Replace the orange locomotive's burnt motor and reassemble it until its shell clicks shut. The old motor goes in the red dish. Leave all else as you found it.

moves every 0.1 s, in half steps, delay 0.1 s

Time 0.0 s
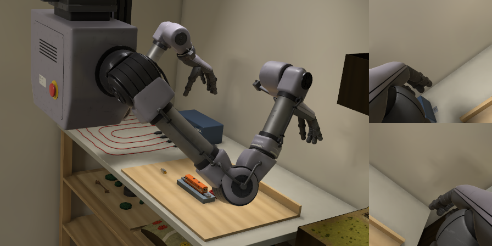C519 R586634616500600500585500553096t515488623i526605624m505606625r484606622l460602603e541643553 L525632718501600499415500447096t515512623i526395624m505394625r484394622l460398603e454646704

hold
Rm500498500
Rm500481499r501490501l500498501
Rm500456485r504458494l505476507
Rm500446462r505437467l511447495
Ri500499500m500461457r503451447l512441467
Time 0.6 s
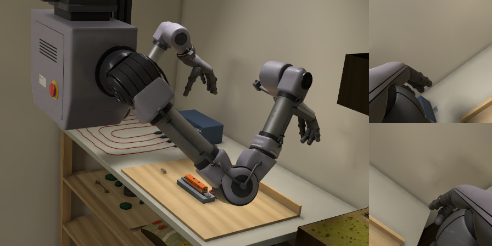C519 R586634616500600500585500553085t515488623i526605624m505571616r487575620l464585609e541643553 L525632718501600499415500447096t515512623i526395624m505394625r484394622l460398603e454646704

Rm500484470r501480455l507464454
Rm500496488r500498478l501491467
Ri500501500m500499494r500500493l499502486
Ri500499501m500500496l500501494
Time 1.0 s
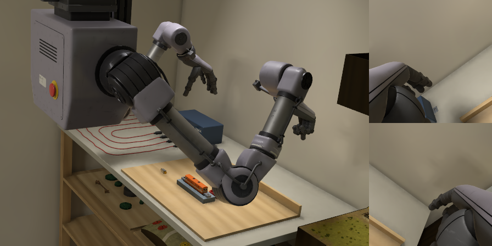C519 R586634616500600500585500553071t515488623i526604624m505544578r489540568l473537564e541643553 L525632718501600499415500447096t515512623i526395624m505394625r484394622l460398603e454646704

R499500501t500503501i499492501m500500497
R496502502t500507501i499488501
Rt500510501i499488500
R497502500t500511500i499490495
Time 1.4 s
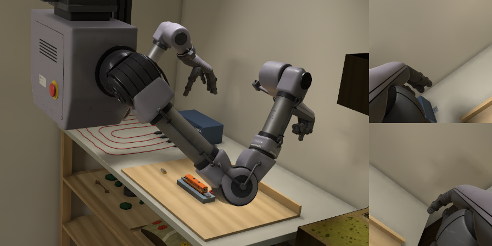C519 R586634617500600500585500553061t515493624i525594626m505544575r489540566l473538560e541643553 L525632718501600499415500447096t515512623i526395624m505394625r484394622l460398603e454646704

Rt500510498i499490491
Rt500510493i499491487
Rt500510489i499491489
Rt500510486i499491493 B499501501
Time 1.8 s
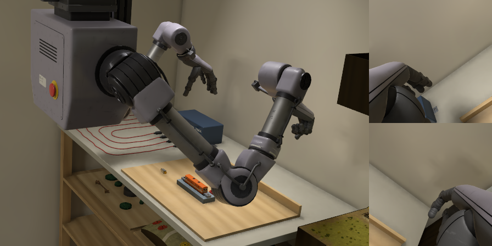C519 R585634617500600500585500553037t515509618i524578612m505544575r489540566l473538560e540643553 L525632718501600499415500447096t515512623i526395624m505394625r484394622l460398603e454646704

Rt500510491 B496506503
Rt500510495 B491513507
Rt500503499i500496500 B485522512
Rt500503499 B479530517
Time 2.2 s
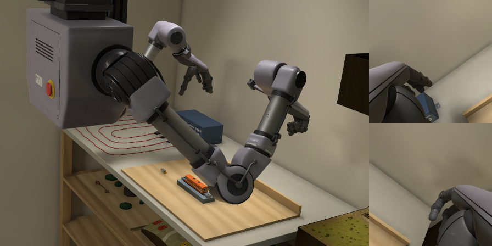C519 R580634622500600500584500555022t515520608i523572609m505544575r489540566l473538560e536643558 L517632722501600499416500445096t515512623i526395624m505394625r484394622l460398603e446646707

Rt500501500i500499500 B474538521
Rt501508498i500494497m500500498r500501498l500500498 B470543524
Rt500501500i500500501m500500499r500501500l500500499 B467547527
Rt500501500i500499500 B464551529
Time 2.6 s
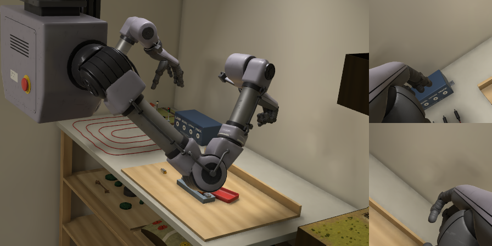C519 R557634640500600500580500561015t516525607i523567608m505544573r489541565l473538559e518643573 L488631736501600499420500439096t515512623i526395624m505394625r484394622l460398603e418646716

Rt499498501i500503501m500500501r500500501l500500501 B462554530
B461555531
B462554531
B462554531
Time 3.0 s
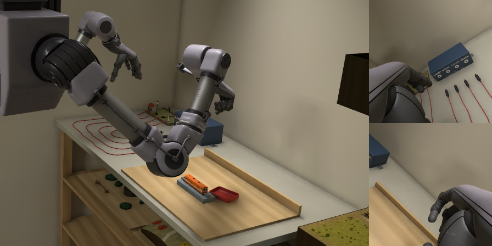C519 R525634662500600500574500568019t515523608i523570609m505544574r489541566l473538559e493643592 L448631751501600499427500432096t515512623i526395624m505394625r484394622l460398603e380646724

B465550529
B467546526
B471542523
B475537521
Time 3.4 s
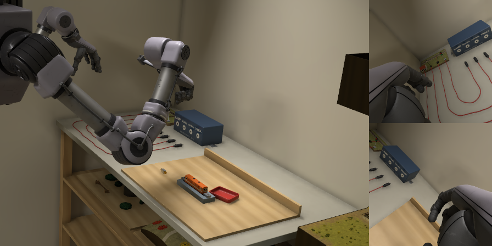C519 R497634679500600500568500573019t515523608i523570609m505544574r489541566l473538559e470643606 L412632760501600499432500426096t515512623i526395624m505394625r484394622l460398603e346646728

B480529517
B485521512
B491513507
hold
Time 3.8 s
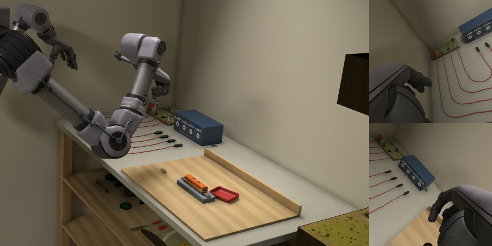C519 R482634686500600500565500576019t515523608i523570609m505544574r489541566l473538559e459643612 L394632764501600500435500424096t515512623i526395624m505394625r484394622l460398603e330646729

hold
hold
hold
hold
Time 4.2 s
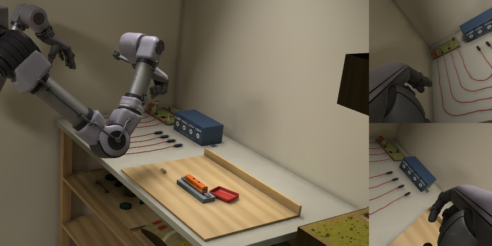C519 R483634686500600500565500576019t515523608i523570609m505544574r489541566l473538559e459643612 L395632764501600500435500424096t515512623i526395624m505394625r484394622l460398603e331646729

hold
hold
R499500501501500501500
R496500504503502503500
R493500507506502505500
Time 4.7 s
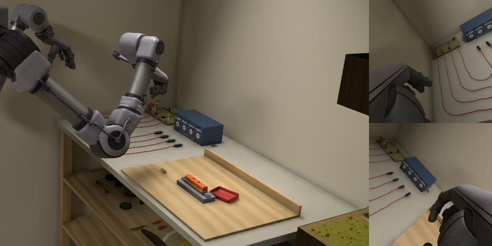C519 R482634686499600501565500576019t515523608i523570609m505544574r489541566l473538559e459643612 L395632764501600500435500424096t515512623i526395624m505394625r484394622l460398603e330646729

R490500510509504508500
R488500513513506512500
R482500519515508517500
R478498520519508521500
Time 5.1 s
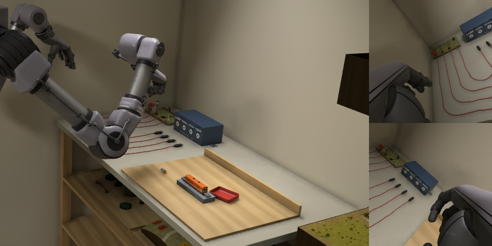C519 R479634690490599510568500573019t515523608i523570609m505544574r489541566l473538559e458644611 L395632764501600500435500424096t515512623i526395624m505394625r484394622l460398603e330646729

R475496523522510523500
R472492523522512529500
R468488528525512535500
R465486528527514539500
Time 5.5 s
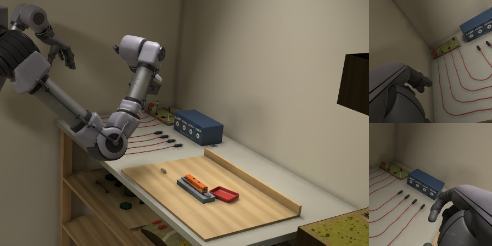C519 R473632695474593525573503568019t515523608i523570609m505544574r489541566l473538559e457645611 L395632764501600500435500424096t515512623i526395624m505394625r484394622l460398603e330646729

R464484526527516545500
R464478526527516550500
R464472526528518557500
R465466522527520561500
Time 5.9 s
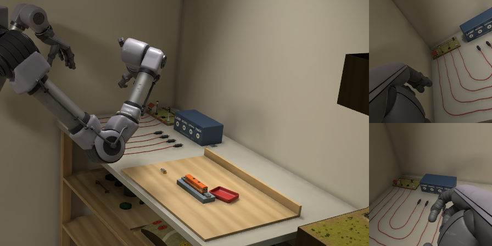C519 R463626702446568549578519560019t515523608i523570609m505544574r489541566l473538559e455647609 L395632764501600500435500424096t515512623i526395624m505394625r484394622l460398603e330646729

R467460521526520569500
R472456518523520574500
R479452513522518581500
R486448506521518589500
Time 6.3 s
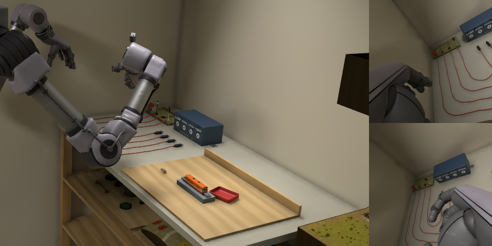C519 R456615707429521567567551554019t515523608i523570609m505544574r489541566l473538559e453649607 L395632764501600500435500424096t515512623i526395624m505394625r484394622l460398603e330646729

R494444503517518596500
R504444498513514603500
R515448495511512604500
R527452492509510607500
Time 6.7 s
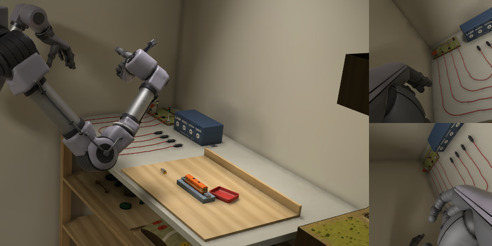C519 R457600707444464574521581555019t515523608i523570609m505544574r489541566l473538559e451652604 L395632764501600500435500424096t515512623i526395624m505394625r484394622l460398603e330646729

R536458488506506613500
R548464485505500620500
R556474481505496623500
R562484481503494622500
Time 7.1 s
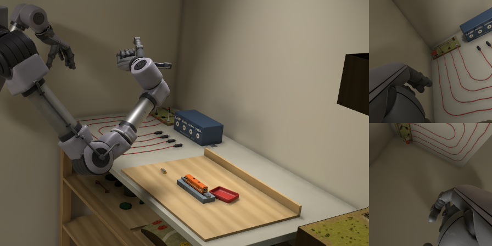C519 R469591704494433574452567557019t515523608i523570609m505544574r489541566l473538559e448654602 L395632764501600500435500424096t515512623i526395624m505394625r484394622l460398603e330646729

R567492478503490624500
R577498474508488629500
R591502465514490631500
R602504453521498630500
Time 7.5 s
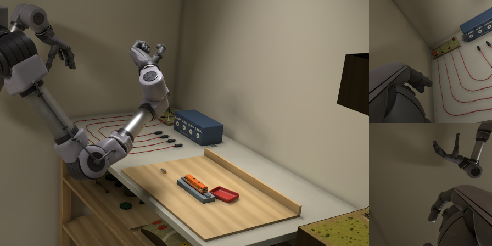C519 R485591699542447574415506552019t515523608i523570609m505544574r489541566l473538559e446656599 L395632764501600500435500424096t515512623i526395624m505394625r484394622l460398603e330646729

R606506446523508615500
R596512445521514597500
R588522445519518587500
R578534447516520582500
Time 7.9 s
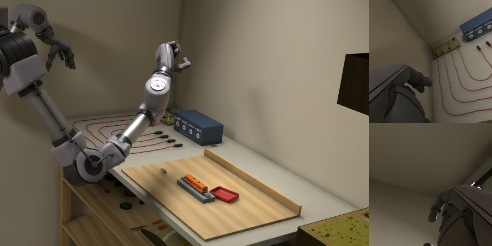C519 R509594688574487566444435551019t515523608i523570609m505544574r489541566l473538559e445656591 L395632764501600499435500424096t515512623i526395624m505394625r484394622l460398603e330646729

R571548448515520580500
R558558453514520579500
R545566455511520576500
R534572458508518573500
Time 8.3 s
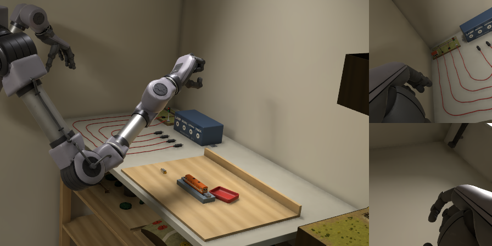C519 R524607677577529557499411546019t515523608i523570609m505544574r489541566l473538559e445654583 L395632764501600499435500424096t515512623i526395624m505394625r484394622l460398603e330646729

R524578460508518571500
R512580461505520568500
R500580462500520564500
R492576465497518558500
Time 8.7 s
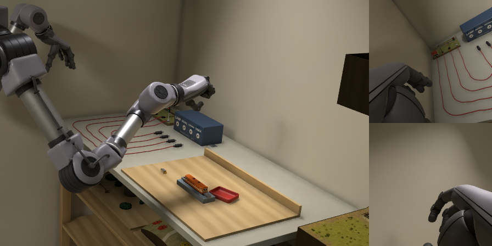C519 R527628667556567548555426538019t515523608i523570609m505544574r489541566l473538559e446651574 L395632764501600499435500424096t515512623i526395624m505394625r484394622l460398603e330646729

R488574466496518554500
R482570467494518553500
R478564465491516547500
R479560464487514540500
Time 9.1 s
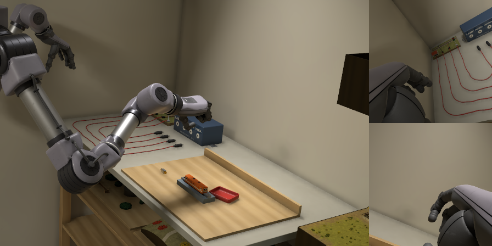C519 R523644659532586540583455532019t515523608i523570609m505544574r489541566l473538559e446649569 L395632764501600500435500424096t515512623i526395624m505394625r484394622l460398603e330646729

R482558461483512536500
R488554458480510530500
R494548453477508525500
R503544448472506521500
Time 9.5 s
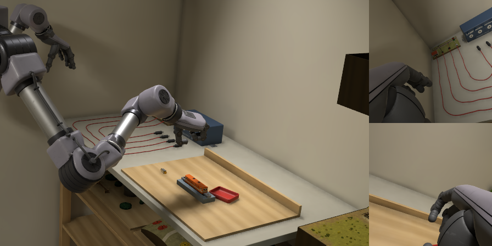C519 R519657649513596525594480529019t515523608i523570609m505544574r489541566l473538559e448645565 L395632764501600499435500424096t515512623i526395624m505394625r484394622l460398603e330646729

R511540445469502515500
R514528453473498511500
R512518461479498508500
R508510474487498505500
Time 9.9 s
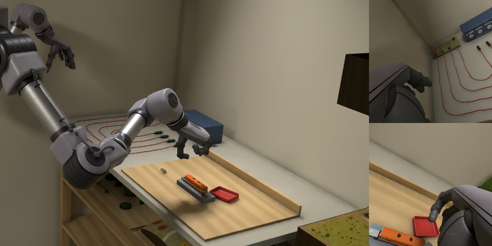C519 R521663639505600507595493531019t515523608i523570609m505544574r489541566l473538559e450642563 L395632764501600500435500424096t515512623i526395624m505394625r484394622l460398603e330646729

R504506487493500502500
hold
hold
hold
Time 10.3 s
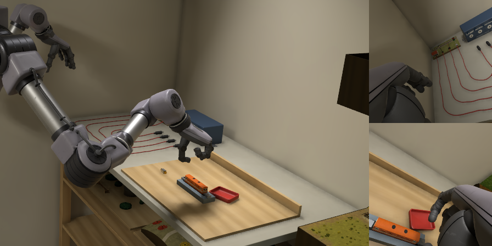C519 R522665636504600502595496531019t515523608i523570609m505544574r489541566l473538559e451640562 L395632764501600500435500424096t515512623i526395624m505394625r484394622l460398603e330646729

R505516510
R508536521
R509554531
R512564536
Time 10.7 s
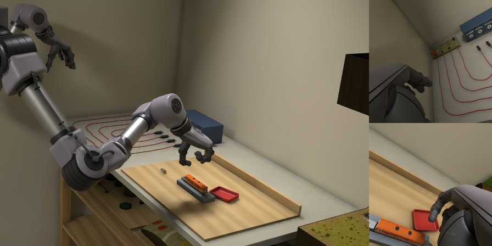C519 R523671640503600502595496531019t515523608i523570609m505544574r489541566l473538559e447649571 L395632764501600500435500424096t515512623i526395624m505394625r484394622l460398603e330646729

R511562535500500500500
R508552527
R505540513
R502534504
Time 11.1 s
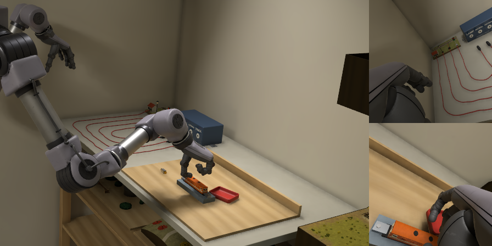C519 R525683646503600502595496532019t515523608i523570609m505544574r489541566l473538559e442656583 L395632764501600500435500424096t515512623i526395624m505394625r484394622l460398603e330646729

R501530501
R500526500
R500516500
hold
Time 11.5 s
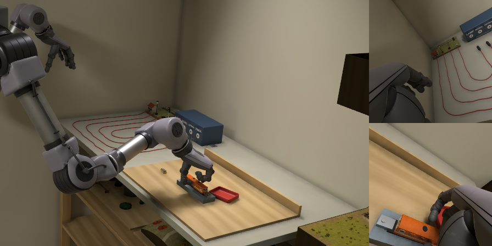C519 R525688646503600502595496531019t515523608i523570609m505544574r489541566l473538559e440658584 L395632764501600500435500424096t515512623i526395624m505394625r484394622l460398603e330646729

hold
Rt501502500i500499500
Rt501505500i500496500
Rt500505500
Rt500503500i500496500
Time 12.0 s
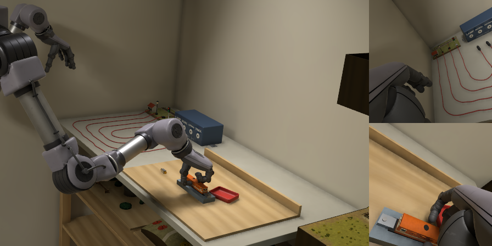C519 R525688646503600502595496531014t516526608i523567609m505544574r489541566l473538559e440658584 L395632764501600500435500424096t515512623i526395624m505394625r484394622l460398603e330646729

Ri500496500
Rt500501500i500496500
Rt500502500i500496500
Rt500503500i500496500
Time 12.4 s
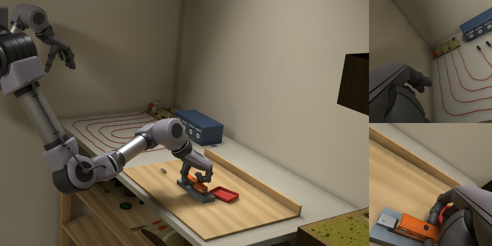C519 R525688646503600502595496531010t516528608i522563609m505544574r489541566l473538559e440658584 L395632764501600500435500424096t515512623i526395624m505394625r484394622l460398603e330646729

Rt500499500i500496501
Rt500500499i500499500
Rt501505497i500496497m500500499r500500499l500500499
Rt501511496i499492495m500500497r500500497l500500497
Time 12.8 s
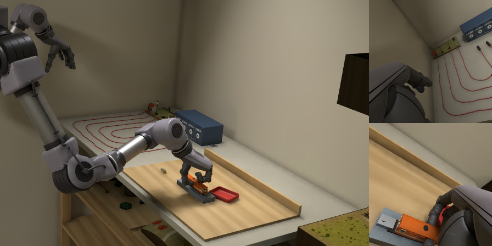C519 R525688646503600502595496531008t516529608i522560609m505544574r489541566l473538559e440658584 L395632764501600500435500424096t515512623i526395624m505394625r484394622l460398603e330646729

Rt501514495i499489494
Rt501512495m500500497r500500497l500500498
Rt502514495i499487494m500500497r500500497l500500498
Ri499487493m500500497l500500498
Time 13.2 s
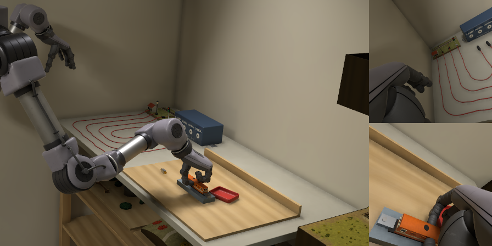C519 R525688646503600502595496531006t515531608i522560609m505544570r489541562l473538556e440658584 L395632764501600500435500424096t515512623i526395624m505394625r484394622l460398603e330646729

Rm500500497r500500497l500500498
Rm500500497l500501498
R500498500m500500497r500501497l500501498
hold
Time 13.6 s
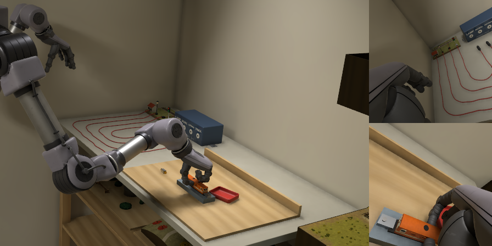C519 R525688646503600502595496531006t515531608i522559610m505544566r488541558l473539553e440658584 L395632764501600500435500424096t515512623i526395624m505394625r484394622l460398603e330646729

R500496500m500500497r500501498l500501498
R500492500
R500490500
Rm500501499r500501499l500501499
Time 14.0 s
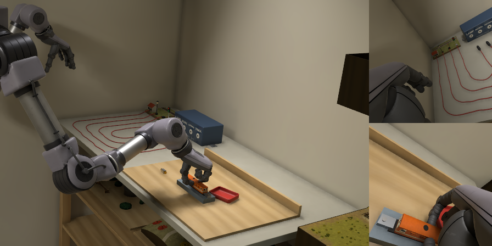C519 R525688646503600502595496531006t515531609i522560610m505544563r488542557l472539551e440658584 L394632764501600500435500424096t515512623i526395624m505394625r484394622l460398603e330646729

R501490501
hold
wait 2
R503496500
R503500500
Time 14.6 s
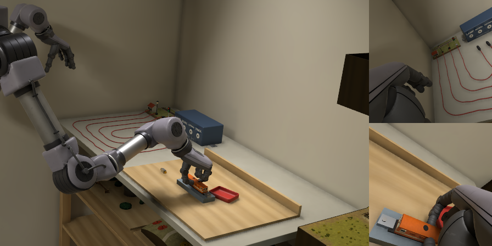C519 R525687646503600502595496531006t515531609i522560610m505545563r488543556l472540551e440658584 L394632764501600500435500424096t515512623i526395624m505394625r484394622l460398603e330646729

R501502501
R500504500
hold
hold
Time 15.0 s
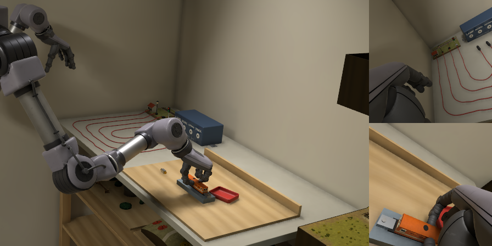C519 R525688646504600502595496531006t515531609i522560610m505545563r488543556l472540551e440658584 L395632764501600500435500424096t515512623i526395624m505394625r484394622l460398603e330646729

hold
hold
R500504500
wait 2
R499504499t502510496i499490494
Rt501503499i500496498
Rt500499500i500501500
hold
Rt500499500i500501500
Rt500499500i500501500
Rt500497500i500503500
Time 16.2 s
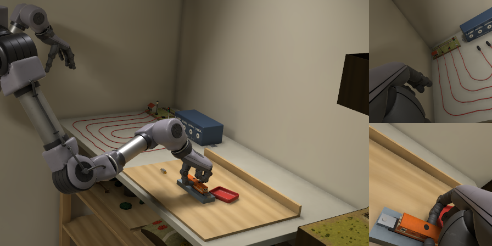C519 R525688646503600502595496531009t515529609i522561610m505545563r488543556l472540551e440658584 L395632764501600500435500424096t515512623i526395624m505394625r484394622l460398603e330646729

Rt500493500i501508500m500499503r500499503l500499502
Ri501509499m500499506r500499505l500499504
Rt500497500i500505500m500500507r500499505l500499504
Ri500501500m500500506r500499505l500499505
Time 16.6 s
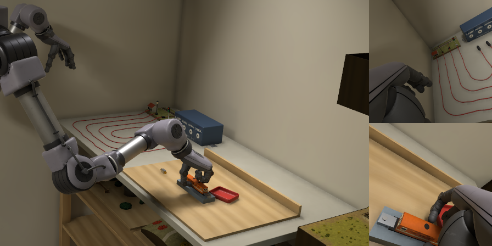C519 R525689646503600502595496531019t515523609i523570609m505544568r488542560l473539554e440658584 L395632764501600500435500424096t515512623i526395624m505394625r484394622l460398603e330646729

Rm500500505r500499505l500499504
Rm500499504r500499504l500499504
hold
Rm500500501
hold
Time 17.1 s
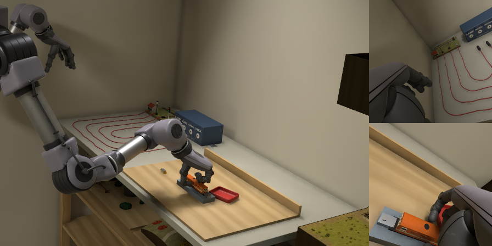C519 R525689646503600502595496531018t515523609i523570610m505543574r489540566l473538560e440658584 L395632764501600500435500424096t515512623i526395624m505394625r484394622l460398603e330646729

hold
hold
hold
R503498500
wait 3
R499500501
R499500504 B500500499
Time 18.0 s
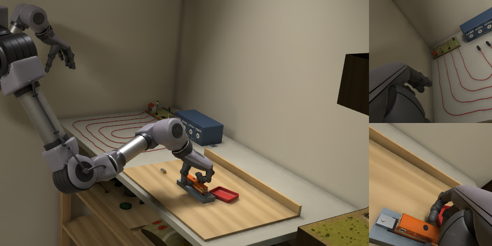C519 R525688646503600502595496531018t515523609i523570610m505543574r489540566l473538560e440658584 L395632764501600500435500424096t515512623i526395624m505394625r484394622l460398603e330646729

R497500509500498500500 B501499497
R497500511 B501499495
R498500514500498500500 B501499493
R495500520500496500500 B501500492
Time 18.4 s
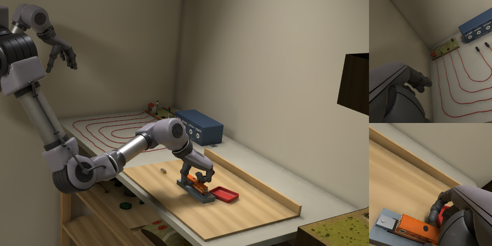C519 R525688646503600502595496531018t515523609i523570610m505543574r489540566l473538560e440659585 L397632763501600500434500425096t515512623i526395624m505394625r484394622l460398603e332646730

R495500526500496500500 B501499490
R492500531500496500500 B501499488
R491500533500494500500 B502499486
R490500537500494500500 B502499485
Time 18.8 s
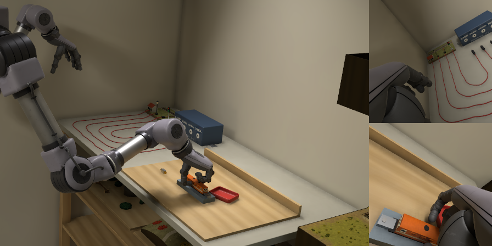C519 R525688646503600502595496532018t515523609i523570610m505543574r489540566l473538560e437660589 L402632762501600500432500427096t515512623i526395624m505394625r484394622l460398603e337646730

R491500541500494500500 B502498483
R490500543500492500500 B503498482
R490500546500492500500 B503498480
R487500551500492500500 B503498479
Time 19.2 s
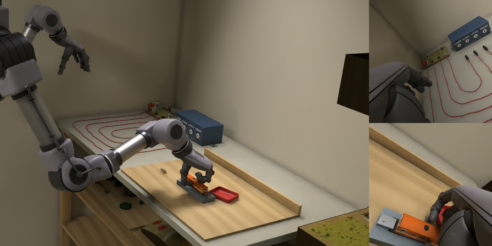C519 R525688646503600502595496532018t515523609i523570610m505543574r489540566l473538560e436661592 L410632759501600499428500430096t515512623i526395624m505394625r484394622l460398603e342646731

R486500550500492500500 B502498479
R486500553500490500500 B503498478
R486500556500490500500 B503498477
R487498557500490500500 B503498476
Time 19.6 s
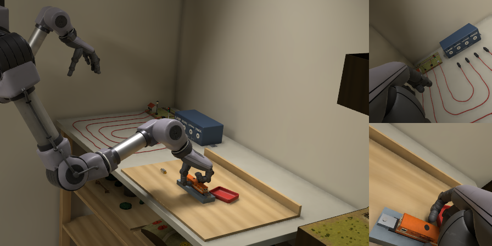C519 R525688646503600502595496532018t515523609i523570610m505543574r489540566l473538560e432662599 L421632754501600499423500436096t515512623i526395624m505394625r484394622l460398603e352646731

R486500556500490500500 B503498476
R486500558500490500500 B503498476
R486500558500492500500 B503498476
R486500556500492500500 B503498477
